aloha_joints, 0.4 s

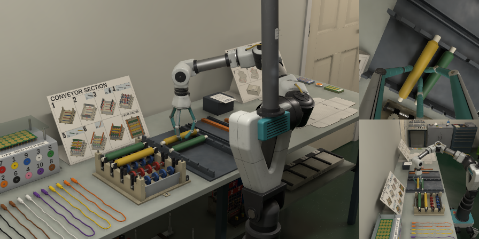R joints 114 36 -118 83 -74 75 41, 609 -159 50, 0 -1 -100, -100 0 0, 31, tips 0 -26 199, 16 12 198, -16 12 198. Torso joints 274. Base. Camera -959 1253 1033, 69 -61 -39, -66 -75 1
[1.987, 0.634, -2.068, 1.451, -1.284, 1.310, 0.716, 0.18, 0.000, -0.026, 0.199, 0.016, 0.012, 0.198, -0.016, 0.012, 0.198, 0.274, 0.000, 0.000, 0.000]

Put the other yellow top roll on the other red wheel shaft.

[2.118, 0.595, -2.032, 1.471, -1.193, 1.426, 0.761, 0.09, 0.000, -0.017, 0.197, 0.012, 0.007, 0.196, -0.012, 0.007, 0.196, 0.274, 0.000, 0.000, 0.000]
